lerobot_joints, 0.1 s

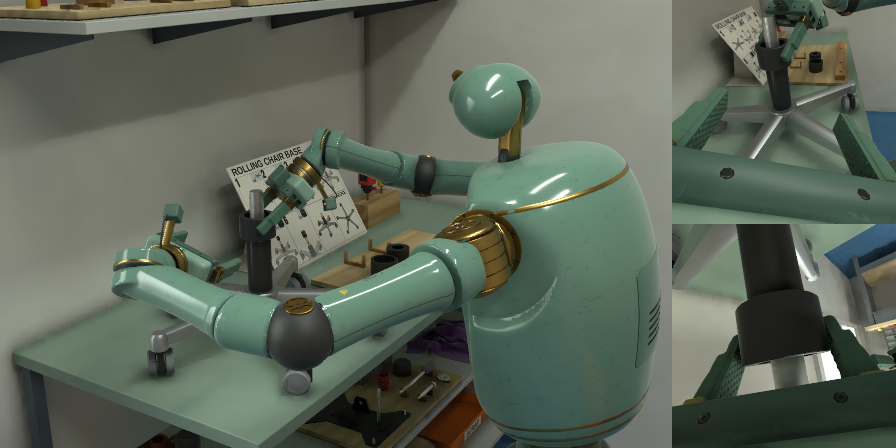R joints 96 19 -65 95 88 -74 -141, 617 61 254, 45 64 -62, -82 58 0, 70. L joints 87 69 -66 82 -44 86 -126, 561 295 278, 14 -98 -16, -94 -8 -34, 100. Torso joints 200. Base. Camera -261 1361 750, 45 -84 -31, -88 -47 -2
{"right_j1.pos": 95.6, "right_j2.pos": 19.2, "right_j3.pos": -65.3, "right_j4.pos": 95.0, "right_j5.pos": 87.6, "right_j6.pos": -73.8, "right_j7.pos": -141.0, "right_grip.pos": 64, "left_j1.pos": 87.1, "left_j2.pos": 69.4, "left_j3.pos": -66.3, "left_j4.pos": 82.1, "left_j5.pos": -44.0, "left_j6.pos": 85.7, "left_j7.pos": -125.7, "left_grip.pos": 91, "t1.pos": 199.6, "forward.pos": 0.0, "left.pos": 0.0, "turn_left.pos": 0.0}

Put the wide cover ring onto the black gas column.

{"right_j1.pos": 93.0, "right_j2.pos": 19.6, "right_j3.pos": -66.1, "right_j4.pos": 95.6, "right_j5.pos": 84.8, "right_j6.pos": -72.0, "right_j7.pos": -141.7, "right_grip.pos": 55, "left_j1.pos": 87.0, "left_j2.pos": 69.4, "left_j3.pos": -66.3, "left_j4.pos": 82.0, "left_j5.pos": -44.0, "left_j6.pos": 85.7, "left_j7.pos": -125.7, "left_grip.pos": 91, "t1.pos": 199.6, "forward.pos": 0.0, "left.pos": 0.0, "turn_left.pos": 0.0}
